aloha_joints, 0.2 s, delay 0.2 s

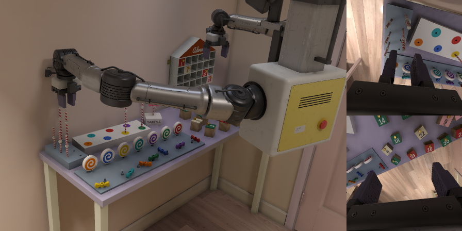R joints 113 20 -94 83 -69 96 -116, 544 -59 348, 0 0 -100, 0 -100 0, 94. L joints 115 72 -116 66 96 -89 11, 500 659 222, 2 3 -100, 32 -95 -2, 28. Torso joints 338. Base. Camera -780 969 764, 78 -48 -41, -50 -86 7
[2.008, 1.251, -2.029, 1.152, 1.683, -1.561, 0.200, 0.30, 1.970, 0.353, -1.643, 1.456, -1.206, 1.679, -2.032, 1.00, 0.338, 0.000, 0.000, 0.000]

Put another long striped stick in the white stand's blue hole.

[1.985, 1.256, -2.028, 1.153, 1.682, -1.539, 0.177, 0.30, 1.970, 0.353, -1.643, 1.456, -1.206, 1.680, -2.032, 1.00, 0.338, 0.000, 0.000, 0.000]
